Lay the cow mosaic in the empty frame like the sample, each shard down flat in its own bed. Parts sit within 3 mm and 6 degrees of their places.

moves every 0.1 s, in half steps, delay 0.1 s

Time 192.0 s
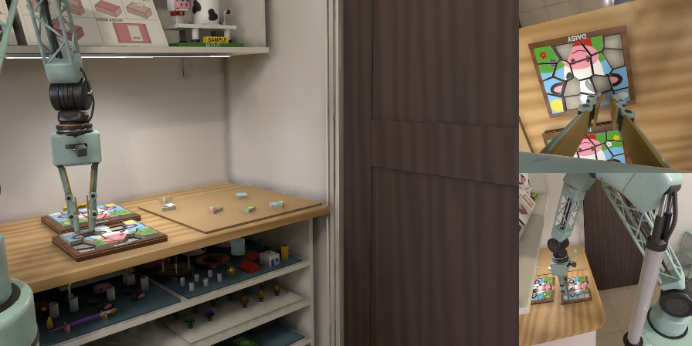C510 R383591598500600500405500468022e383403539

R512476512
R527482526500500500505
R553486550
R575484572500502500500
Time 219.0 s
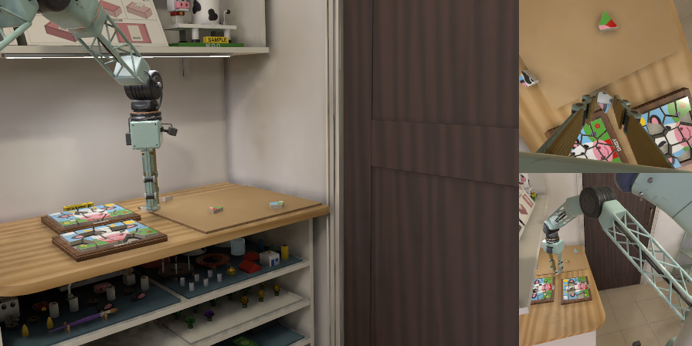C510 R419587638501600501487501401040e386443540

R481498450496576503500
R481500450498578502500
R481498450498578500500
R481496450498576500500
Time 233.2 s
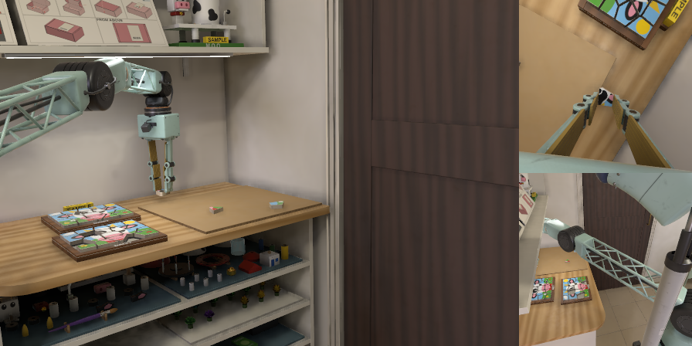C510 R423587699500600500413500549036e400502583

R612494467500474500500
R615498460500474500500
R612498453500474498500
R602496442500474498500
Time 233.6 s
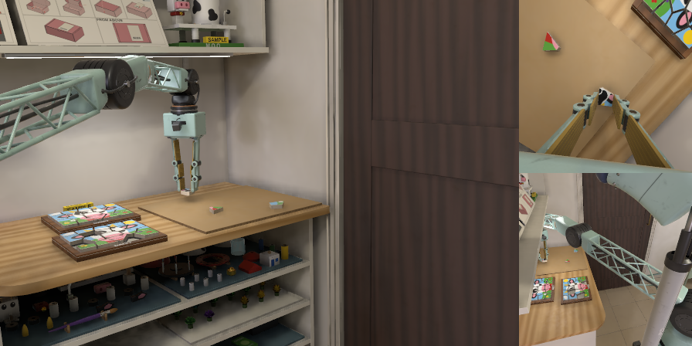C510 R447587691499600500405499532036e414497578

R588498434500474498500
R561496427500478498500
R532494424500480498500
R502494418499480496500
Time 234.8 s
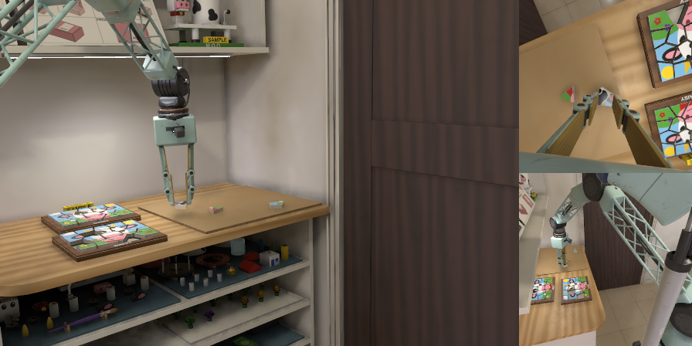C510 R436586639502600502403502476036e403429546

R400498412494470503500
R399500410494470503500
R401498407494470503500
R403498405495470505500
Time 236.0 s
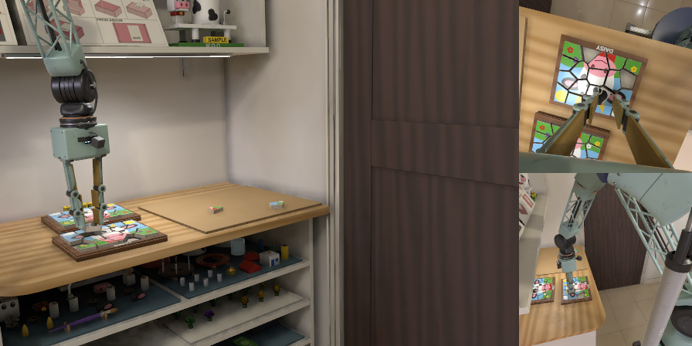C510 R389586591501600501429501430036e378404524

hold
hold
R500508500
R500516500
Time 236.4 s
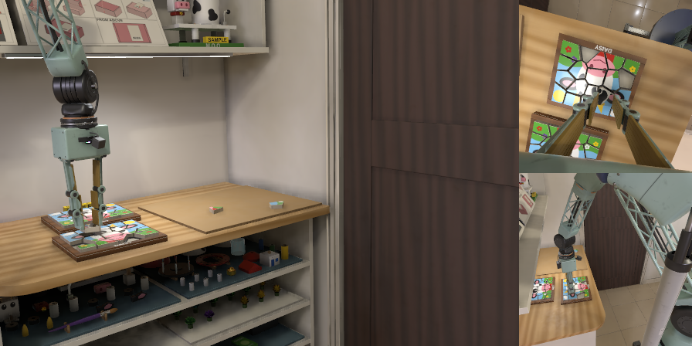C510 R389586591500600500429500430036e379404525

R500518500
R498516500
R498512500
R500508500
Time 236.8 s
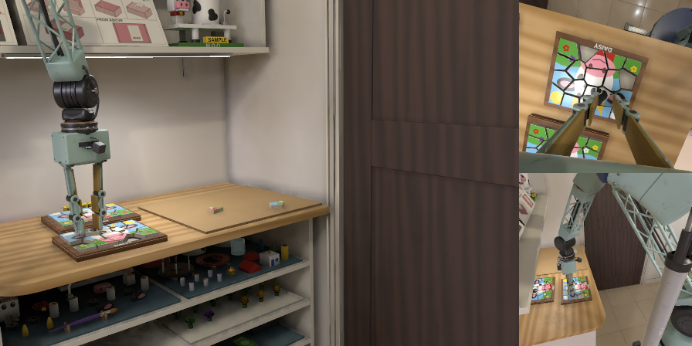C510 R388590591500600500429500430036e379406528

hold
hold
hold
R500500500500500500510
R500500502500500500506
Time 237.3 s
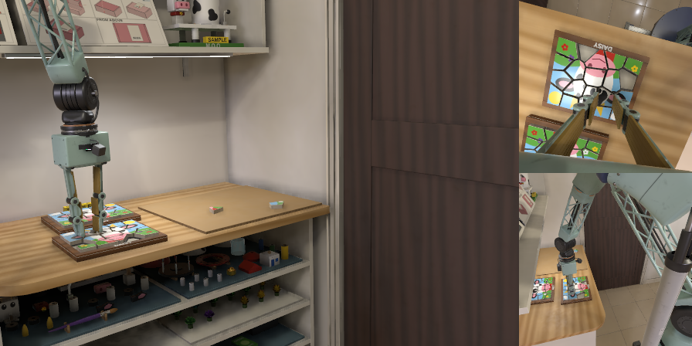C510 R388590591500600500429500430036e379406528

hold
R500500500
hold
R500492500
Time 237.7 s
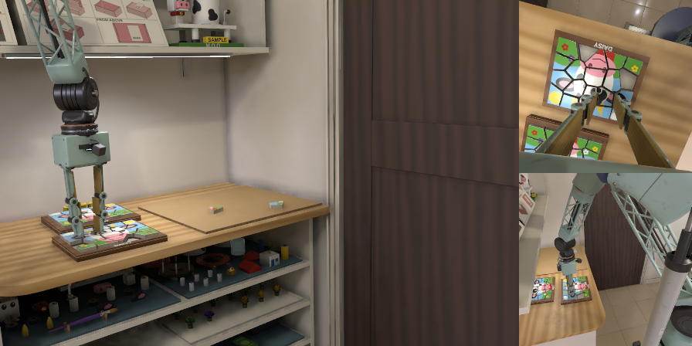C510 R388590591500600500429500430043e379406528

R500486500
R504488499
R506498497500500500472
R506504497
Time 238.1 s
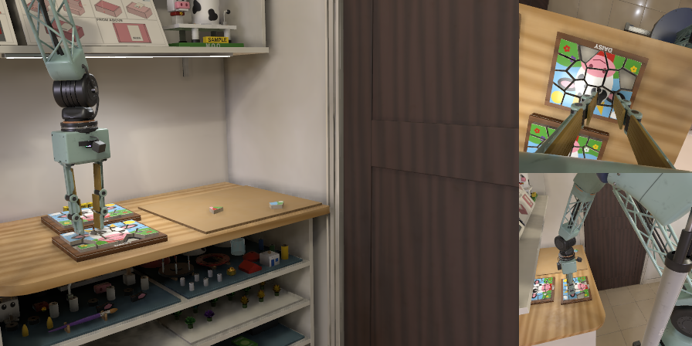C510 R389588591500600500429500430042e379405526

R502504500
R500506500
R500508500
R500510500
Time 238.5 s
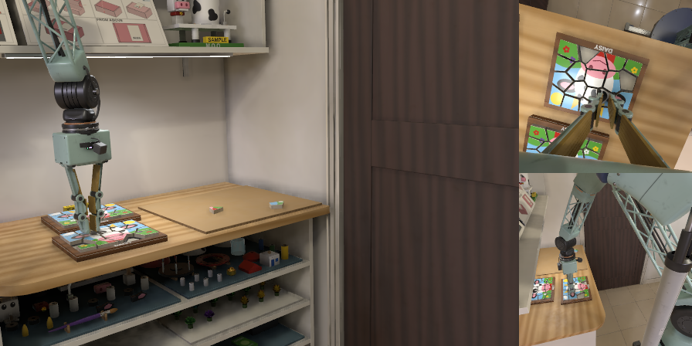C510 R389590590500600500429500430015e380406527

R500510500
R500506500
R500504500
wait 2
R500490500
R502480502500500500506
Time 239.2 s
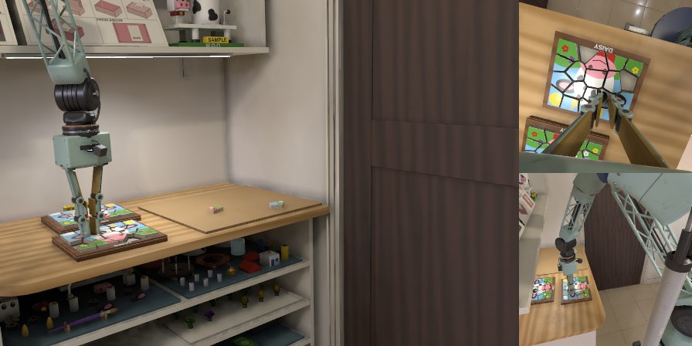C510 R389591590500600500429500430015e380406527

R514476510500502500500
R531482525500504500510
R558484545500508500500
R582484565500512500506
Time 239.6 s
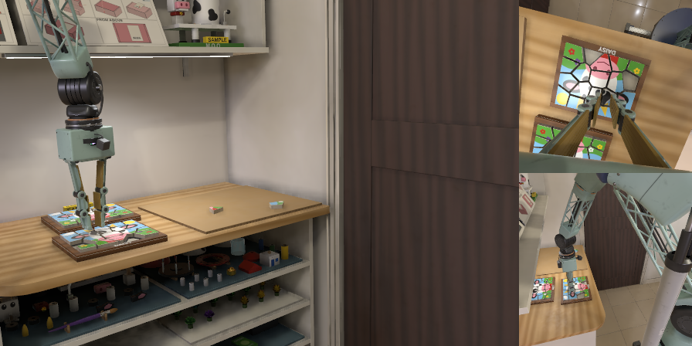C510 R396586596500600500426500432026e383406527

R598488577500514500500
R601496582500514500505
R604500584502514498500
R606502583502516498506
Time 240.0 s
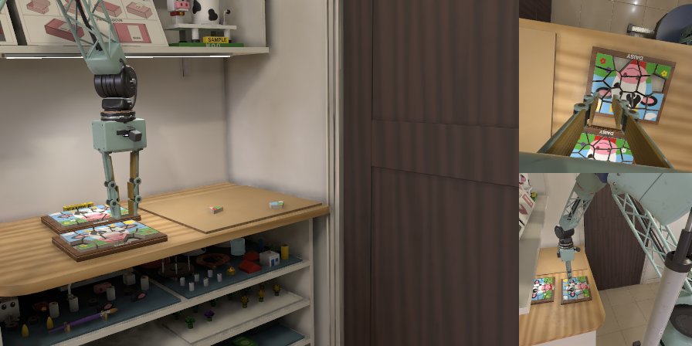C510 R414584610498600499421498439037e395415534

R605502581504516497500
R606502583503514495505
R606500583503514495500
R606502585503516495506
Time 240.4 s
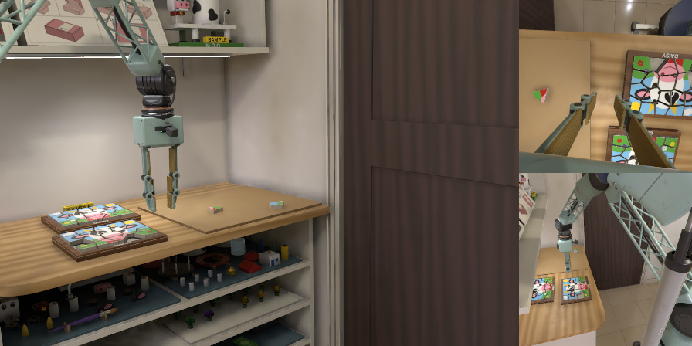C510 R436584628498600498414497448048e408428543

R606506583505516495500
R601510582505514495500
R589514570506512497500
R573518559504510497500
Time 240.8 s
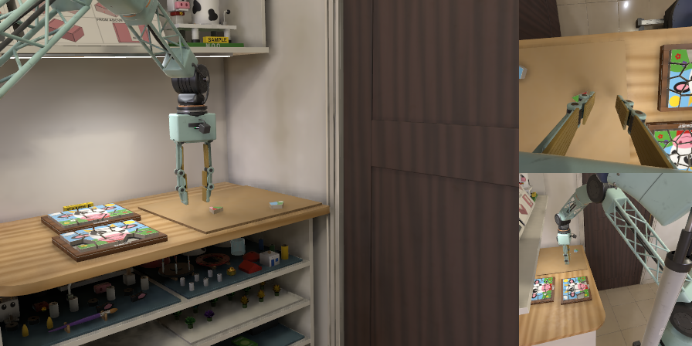C510 R460585647498600498409498459054e419445553

R552516542503508495500
R531512527
R514504512
hold
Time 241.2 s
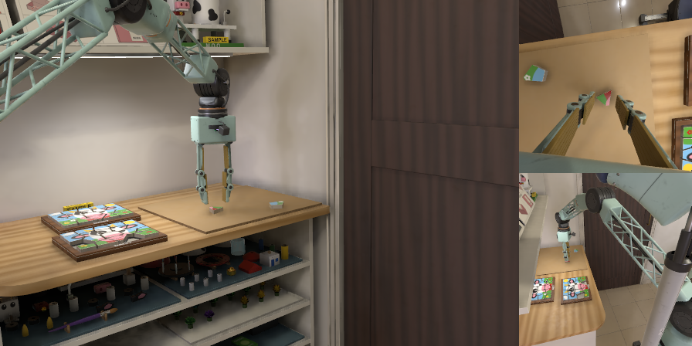C510 R468587653499600498407499462054e424454556

hold
hold
R498512500502500500500
R498522500
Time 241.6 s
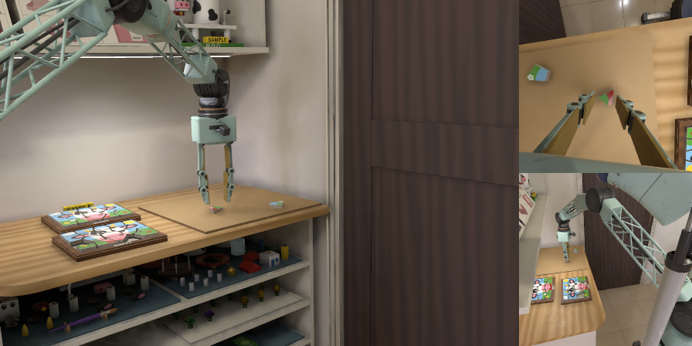C510 R468587653500600499407500462054e423453556

R500526500
R500520498
R500512500
R500506500
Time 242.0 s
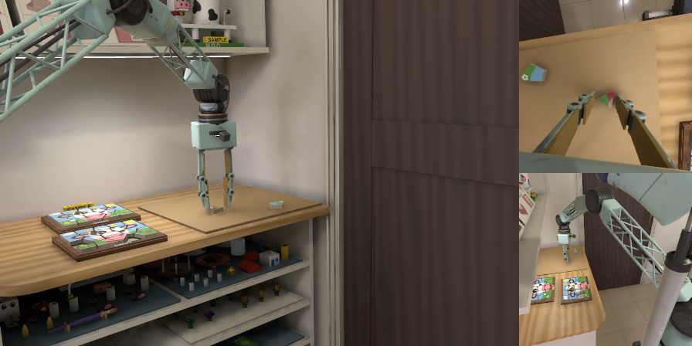C510 R468592653500600500407500462054e424455557

R500502500
R500502500500500500460
R500500500500500500460
R500500500500500500460
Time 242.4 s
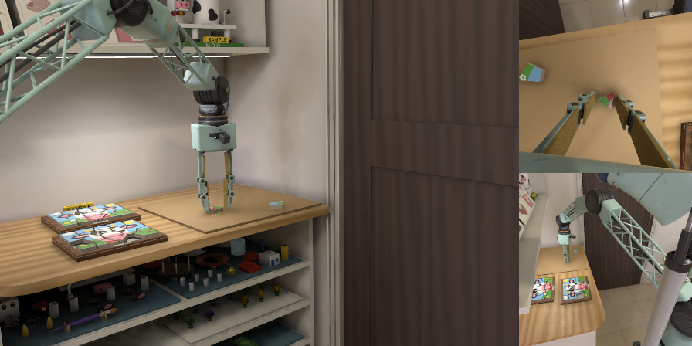C510 R468593653500600500407500462054e424455557

hold
R500500500500500500460
R500500500500500500490
R500500500500500500490
R500500500500500500490
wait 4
R500486500
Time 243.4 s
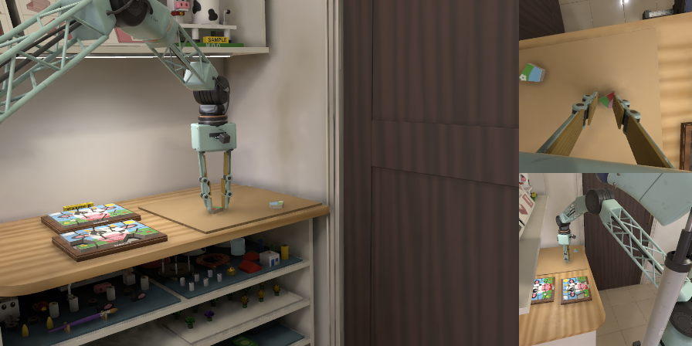C510 R468592653500600500407500462038e424455557

R500472498
R491468485500502500500
R479476469500504500500
R457476440500508500500
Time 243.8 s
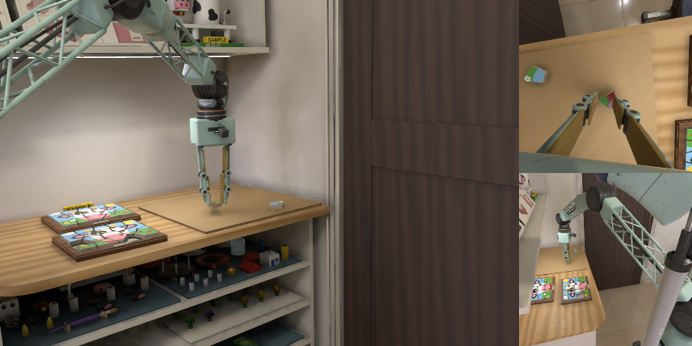C510 R466587650500600501407500464038e422449554

R441476415498512500500
R430484398498514500500
R427492393496514503500
R424496389494516503500
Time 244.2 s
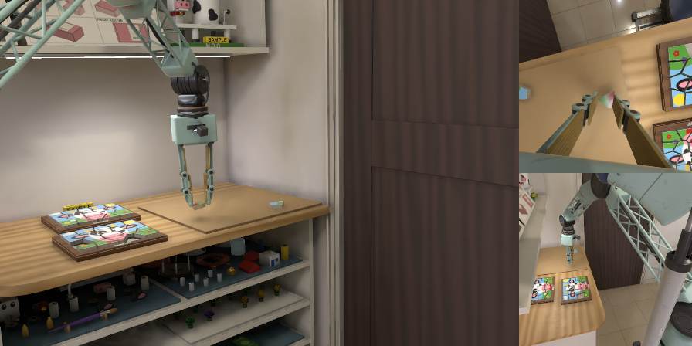C510 R452584630501600503404502473038e413428541

R426494389494516503500
R427496391494514503500
R427496391495514505500
R425500391495516505500
